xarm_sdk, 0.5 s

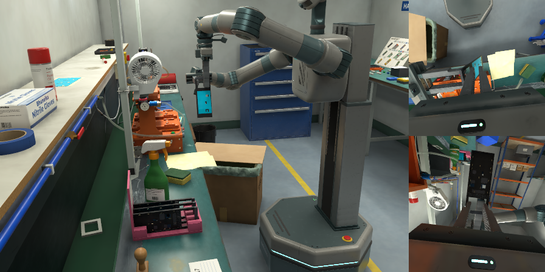R 586 -28 301, -1 100 4, -100 -1 1, 35. L 573 15 298, 0 0 -100, 0 100 0, 12. Base. Camera 774 1658 632, -10 -94 -33, -99 12 -3
right.set_servo_cartesian([585.8, -27.5, 300.8, 10.5, 87.9, 101.0])
right.set_gripper_position(234)
left.set_servo_cartesian([572.9, 15.2, 297.9, 179.8, 0.0, 179.9])
left.set_gripper_position(82)
base.move(0.0, 0.0, 0.0)

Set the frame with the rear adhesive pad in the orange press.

right.set_servo_cartesian([583.6, -29.9, 300.5, -18.9, 88.7, 72.3])
right.set_gripper_position(279)
left.set_servo_cartesian([572.7, 88.6, 300.0, 179.7, 0.0, 188.3])
left.set_gripper_position(62)
